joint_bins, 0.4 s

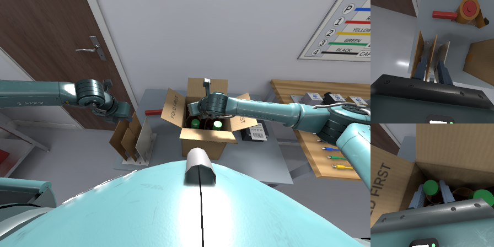R joints 69 27 -91 102 -148 60 65, 533 -6 241, 61 29 -74, 40 -92 -2, 37. L joints 103 65 -124 122 -118 59 66, 439 283 253, 36 1 -93, 0 -100 -1, 28. Torso joints 482. Base. Head 5 52. Camera 105 6 682, 61 5 -79, 8 -100 0

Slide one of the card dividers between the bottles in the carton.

127 128 128 127 128 127 128 102 128 128 128 128 128 128 128 65 128 128 128 128 128 128
